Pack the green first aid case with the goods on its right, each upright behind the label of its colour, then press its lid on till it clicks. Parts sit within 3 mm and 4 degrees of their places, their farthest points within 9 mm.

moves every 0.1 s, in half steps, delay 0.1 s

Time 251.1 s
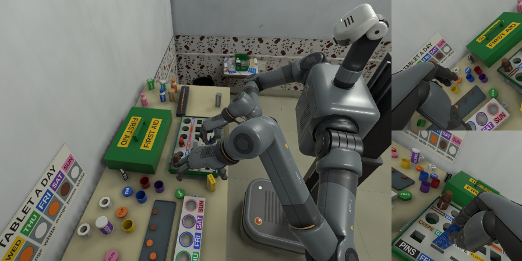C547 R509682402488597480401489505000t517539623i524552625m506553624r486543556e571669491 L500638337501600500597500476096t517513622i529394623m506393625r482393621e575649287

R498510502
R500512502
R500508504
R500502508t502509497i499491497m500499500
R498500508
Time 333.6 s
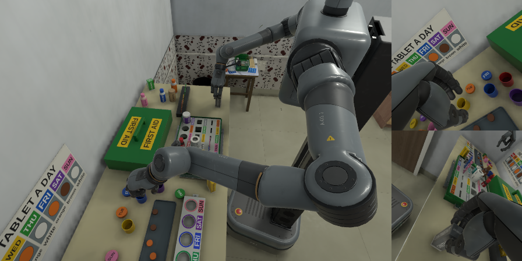C547 R527690496500600499467499405025t517525624i525568624m506567624r487540566e615614533 L455664337501600499600499491029t517476624i526430625m506431625r487460566e554584295

Rt500501500i500496500m500496500
Ri500499500m500499500
Rt500505498i500499499m500499499r500500499
Rt500510498i500498499m500498499r500500497
Rt501511497i500496499m500496498
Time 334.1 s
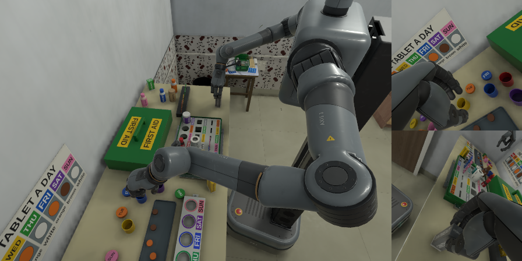C547 R527690496500600499467499405022t517527624i525565625m506565625r487540566e614614533 L455664337501600499600499491029t517476624i526430625m506431625r487460566e554584295

Rr500500497
Rt501509498i500495499m500495498r500500497
R500502502r500500497
Rr500500497
R500500500
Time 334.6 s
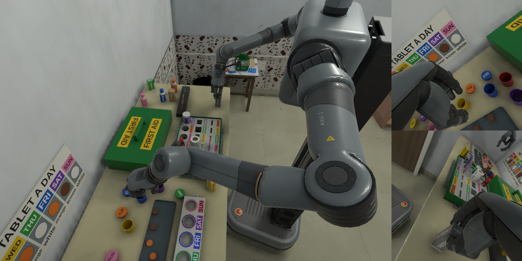C547 R527690496500600499467499405020t517529623i525565624m506565624r487540561e614614533 L455664337501600499600499491029t517476624i526430625m506431625r487460566e554584295

Rr500501497
R500490500
R500472500
R498452496500504500500r500501499
R492440490500512500500
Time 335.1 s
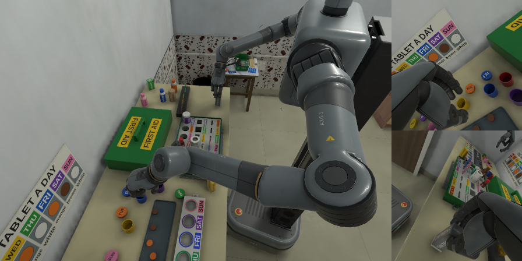C547 R527688496501600499467499405020t517529623i525565624m506565624r487541558e615613534 L455664337501600499600499491029t517476624i526430625m506431625r487460566e554584295

R487448480500522500500
R479466471500530500500r500501499
R475482467500534500500
R473490463500536500500
R473494461500536500500
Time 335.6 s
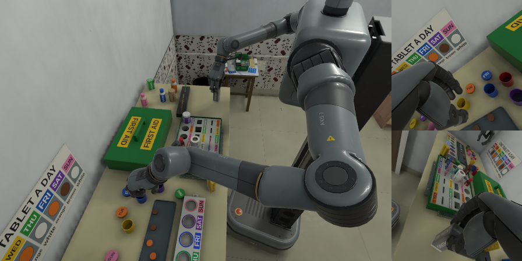C547 R523676490501600499447500415020t517529623i525565624m506565624r486542557e617611535 L455664337501600499600499491029t517476624i526430625m506431625r487460566e554584295

R475498461500536500500
R475500463500536502500
R475500463500536502500
R473500463500536500500
R473500463500536500500
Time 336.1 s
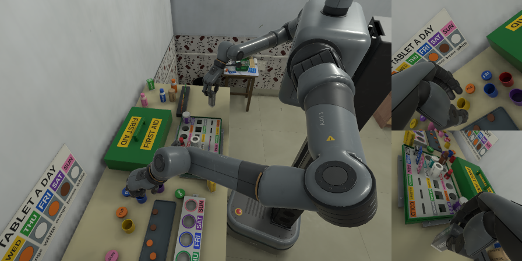C547 R515675480501600499422500438020t517529623i525565624m506565624r486543556e616620529 L455664337501600499600499491029t517476624i526430625m506431625r487460566e554584295

R473500463500536500500
R475500461500538500500
R475500463502536502500
R473500465502536502500
R473502463500536500500
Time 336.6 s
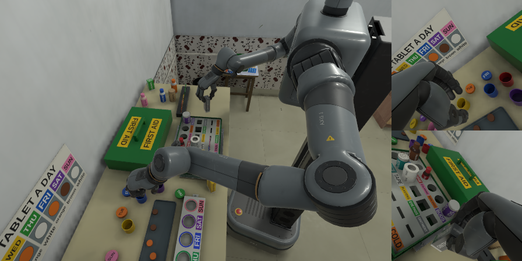C547 R508675470501600499405500468020t517529623i525565624m506565624r486543556e611634517 L455664337501600499600499491029t517476624i526430625m506431625r487460566e554584295

R473502461500536500500
R475502463502536500500
R475504463502536502500
R479510469500530502500
R485520479500520500500
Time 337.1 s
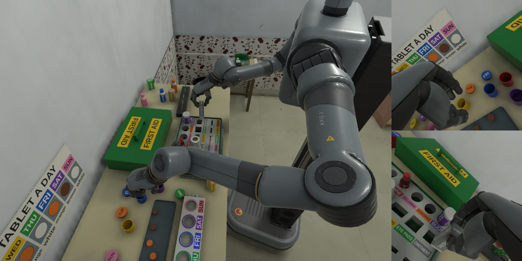C547 R501676460501600499400501499020t517529623i525565624m506565624r486543556e604644501 L455664337501600499600499491029t517476624i526430625m506431625r487460566e554584295

R492520490500510500500
R498510496
hold
hold
hold
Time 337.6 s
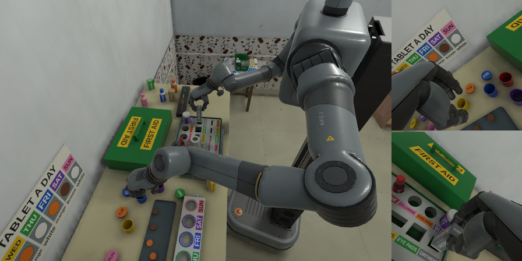C547 R499679456500600499401501513020t517529623i525565624m506565624r486543556e601646496 L455664337501600499600499491029t517476624i526430625m506431625r487460566e554584295

R500502500
R500508500
R500512500
R500510500498498500500
R500510500
R502512500
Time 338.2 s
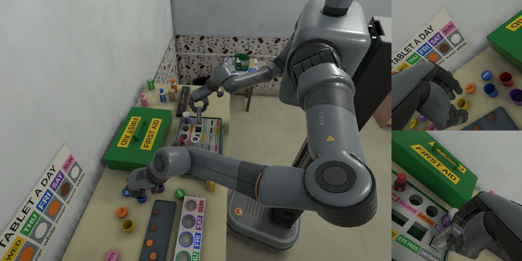C547 R499681456500600499401501512020t517529623i525565624m506565624r486543556e602646496 L455664337501600499600499491029t517476624i526430625m506431625r487460566e554584295

R502512500
R500510500
R500510500
R500512500
R500512502
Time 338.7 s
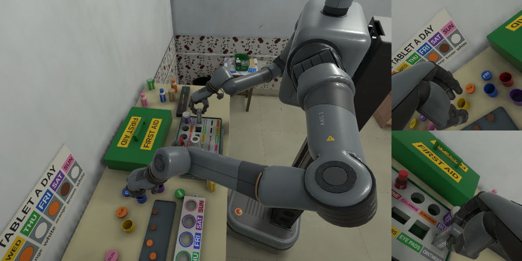C547 R499684456500600498401501512020t517529623i525565624m506565624r486543556e603646496 L455664337501600499600499491029t517476624i526430625m506431625r487460566e554584295

R502510502e500498506
R502510500
R500510500
R500512500
R500512500
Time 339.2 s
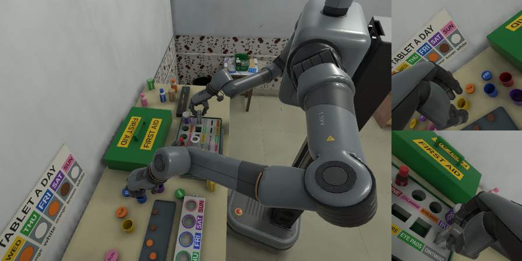C547 R499688456500600498401501512020t517529623i525565624m506565624r486543556e603646496 L455664337501600499600499491029t517476624i526430625m506431625r487460566e554584295

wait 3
Rt500505499i500497499m500497499 L500500502
Rt500501500i500499500m500499500
Rt500499500i500501500m500501500
Rt500499500i500502500m500502500
Rt500498500i500503500m500503500
